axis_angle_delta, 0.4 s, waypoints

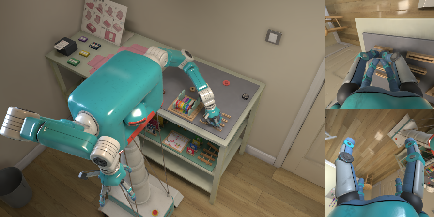R 316 -385 509, 0 0 -100, 0 100 0, 126, tips 0 -73 123, 72 0 123, 0 72 123, -72 0 123. L 356 377 57, 40 0 -92, -66 -70 -29, 6, tips 0 9 124, 11 0 124, 0 -10 124, -10 0 124. Base. Camera 733 -674 1443, -38 53 -75, 83 55 -3

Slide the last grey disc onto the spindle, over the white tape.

right position: 0.0 0.0 0.0; index: 0.0 0.0 0.0; middle: 0.0 0.0 0.0; ring: 0.0 0.0 0.0
left position: 0.1 0.1 1.3; rotation: -0.81 0.33 0.49 1.1; gripper: 0.0; thumb: 0.0 -1.1 -0.7; index: -1.8 0.0 -1.1; middle: 0.0 1.9 -1.2; ring: 1.6 0.0 -1.1
base: 0.0 0.0 0.0
